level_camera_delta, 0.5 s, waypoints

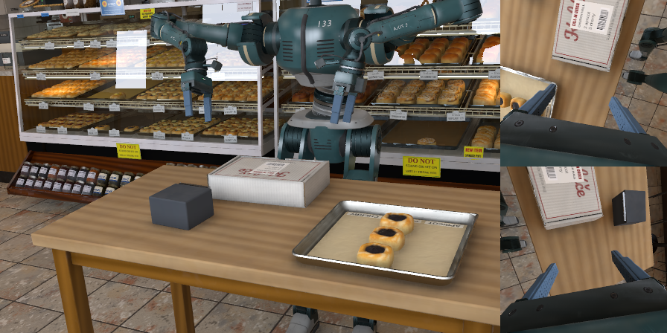R -180 354 1708, 0 91 -41, -41 -37 -83, 100. L 216 353 1518, -24 96 -10, 43 20 88, 100. Base. Camera 559, -2 29 96, 100 8 0

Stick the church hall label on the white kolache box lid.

done
